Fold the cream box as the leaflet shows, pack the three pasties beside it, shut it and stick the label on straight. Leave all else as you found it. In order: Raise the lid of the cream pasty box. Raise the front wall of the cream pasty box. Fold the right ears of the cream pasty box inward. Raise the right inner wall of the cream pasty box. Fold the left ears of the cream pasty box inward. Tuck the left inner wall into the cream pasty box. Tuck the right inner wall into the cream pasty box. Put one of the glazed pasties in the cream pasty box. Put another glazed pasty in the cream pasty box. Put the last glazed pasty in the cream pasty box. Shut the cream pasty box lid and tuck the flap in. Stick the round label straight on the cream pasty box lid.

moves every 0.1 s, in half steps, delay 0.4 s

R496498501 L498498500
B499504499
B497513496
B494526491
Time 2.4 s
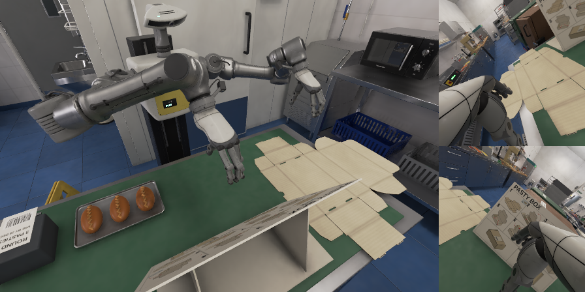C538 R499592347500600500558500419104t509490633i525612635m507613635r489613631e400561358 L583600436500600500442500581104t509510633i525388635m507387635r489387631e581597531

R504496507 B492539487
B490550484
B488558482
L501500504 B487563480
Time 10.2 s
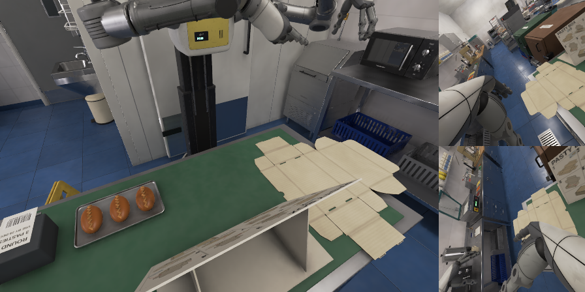C538 R554519418576504565542573447074t509490633i517612634m507547580r489543571e420519405 L617535459500600500454500589104t509510633i525388635m507387635r489387631e628532553

R537676458665550516500
R527706483654550522500
R507722504641552528500
R488724526626554534500
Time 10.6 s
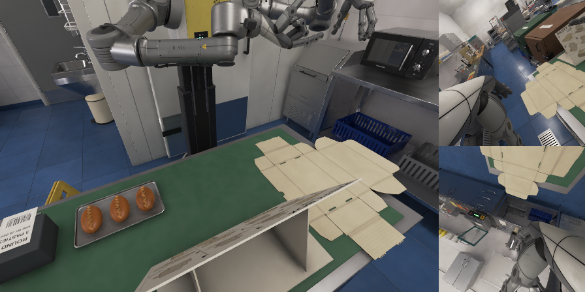C538 R560518400586449493551581531074t509490633i517612634m507547580r489543571e420534407 L617536459500600500454500589104t509510633i525388635m507387635r489387631e628533553

R472710542609552538500
R461690556592548538500
R455658559573542537500
R456624555555536531500e522514507
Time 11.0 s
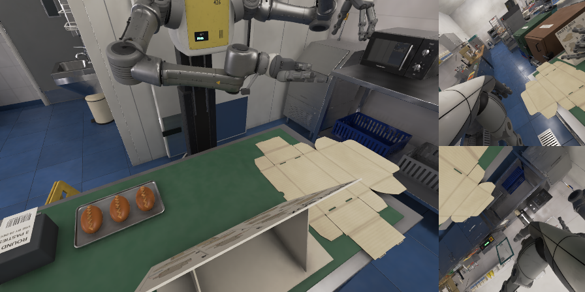C538 R566559392574505433563525573074t509490633i517612634m507547580r489543571e427545409 L617536459500600500454500589104t509510633i525388635m507387635r489387631e628533553

R464588544539526525500
R474554529525518516500
R486524516513508509500
hold
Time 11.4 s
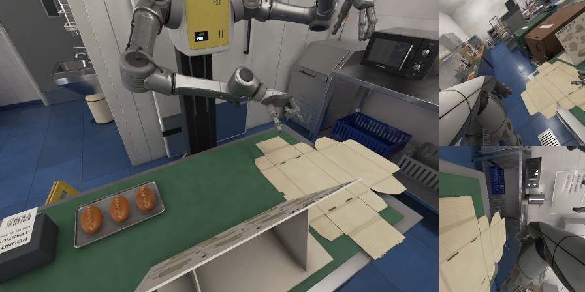C538 R559601401542566438583499555074t509490633i517612634m507547580r489543571e431552412 L617536459500600500454500589104t509510633i525388635m507387635r489387631e628533553

hold
hold
hold
R496498501
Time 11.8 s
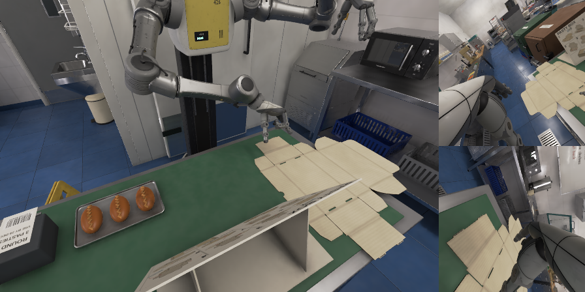C538 R553615408525582448590500543074t509490633i517612634m507547580r489543571e433554413 L617536459500600500454500589104t509510633i525388635m507387635r489387631e628533553

hold
R494496501
hold
hold
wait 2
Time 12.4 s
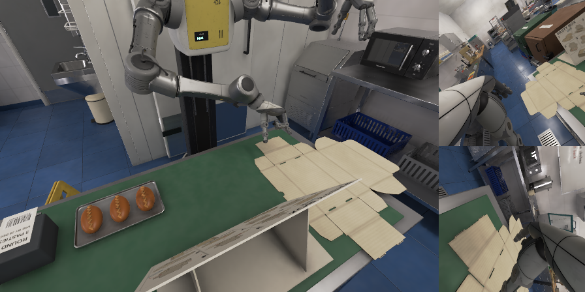C538 R553615408525582448590500543074t509490633i517612634m507547580r489543571e433553412 L617536459500600500454500589104t509510633i525388635m507387635r489387631e628533553

hold
Rt501505501i500491502 L502534508490492509500t500497501i500503501m500503500r500503500
Rt501508501i499488502 L507570513479484516500t501495501i500505501m500505500r500505500
Rt502511500i500486501 L511592518474482521500m500505500r500505500
Rt502510500i500489498 L509590518474482521500t501496500i500503500m500505500r500505500
Rt502510499i500490495 L508590516476480521500t501497499i500503499m500505500r500505500
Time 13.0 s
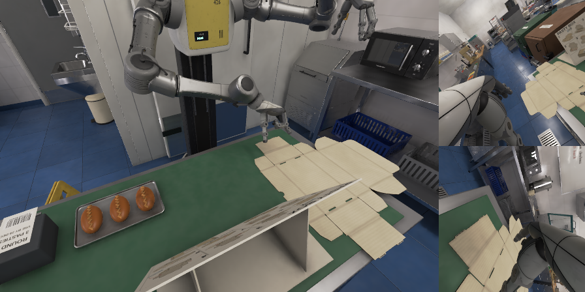C538 R552615408525582448590500543074t509490633i517612634m507547580r489543571e433553412 L617536459499600500453500588104t509510633i525388635m507387635r489387631e628533553

Rt502509496i500490492 L508590515476480521500t501497500m500505500r500505500
Rt503510493i500490490 L505592513474480521500t501496500i500504500m500505500r500505500
Rt502510490i500490493 L506592515474480521500t501495500i500505500m500505500r500505500
Rt502510492i500496496 L508592516474480519500i500506500m500505500r500505500
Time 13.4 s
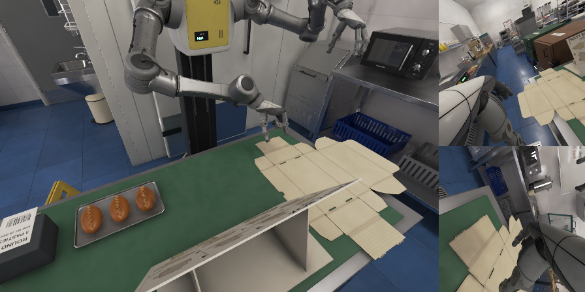C538 R552614409525582448590500543052t511503634i517594634m507547580r489543571e433553412 L619554461486597481442507581094t510504634i525394636m506394635r489394631e623548567

Rt502509495i500497499 L508592516476480519500t501496500m500505500r500505500
Rt500502502i501497499 L508592516476480521500t501495500i500505500m500505500r500505500
Rt499507503i502487497m500500497r500500498 L506592515474480521500t501495500i500506500m500505500r500505500
Rt499496500i500499500m500501500r501500500 L506592515474478521500t501495500m500505500r500505500
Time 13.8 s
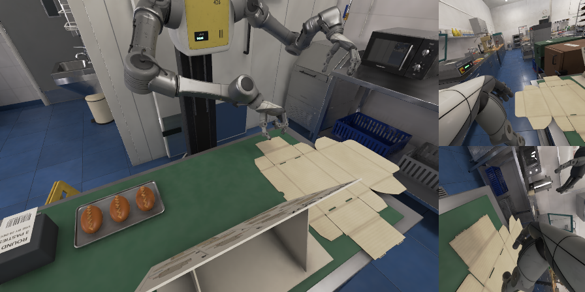C538 R552615408525582448590500543031t514517625i517581624m507547580r489543571e433553412 L621572463476589462430511571082t511498634i525400635m506400635r489400631e612569579

Rt500499497m500500501r500500501 L506594515474478521500t501495500i500505500m500505500r500505500
Rt500498497r500500501 L506594515476480519500t501495500i500505500m500505500r500505500
Rt501502499 L506594515476480519500t501495500i500505500m500505500r500505500
Rt501506499i501495499m500500499 L506592515474480521500t501495500i500505500m500505500r500505500
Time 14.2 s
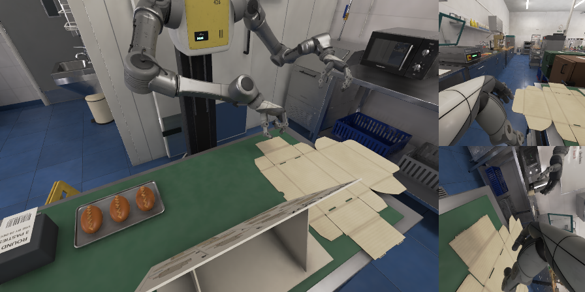C538 R552615408525582448590500543020t515523625i518572622m507547579r489543570e433553412 L623591465470577444419511558070t512493634i525406635m506407635r489406631e594587587

Rt501515497i502486496m500500497r500500497 L505592513474480521500t501496500i500505500m500505500r500505500
Rt500503500i500499500m500500499r500500499 L505592513474480521500t501496500i500505500m500505500r500505500
Rt499496501i499506502m500500501r500500501 L503588514478480518500t501496500i500505500m500505500r500505500
L502556510486486512500t501496500i500505500m500505500r500505500
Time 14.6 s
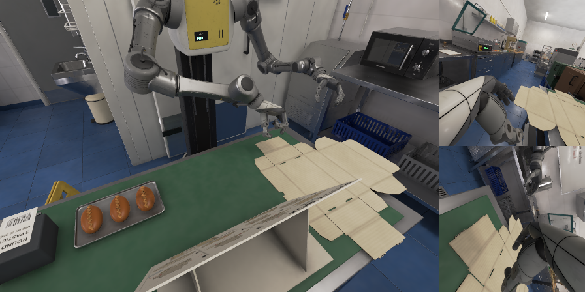C538 R552615408525582448590500543025t515522622i517578623m507547580r489543571e433553412 L624610468469561427411507544058t512487634i525412635m506413635r489413631e574599590

Lt501496500i500505500m500505500r500505500
Rt500499500 L498498500498498500500t501496500i500505500m500505500r500505500
Lt501496500i500505500m500505500r500505500
Li500505500m500505500r500505500
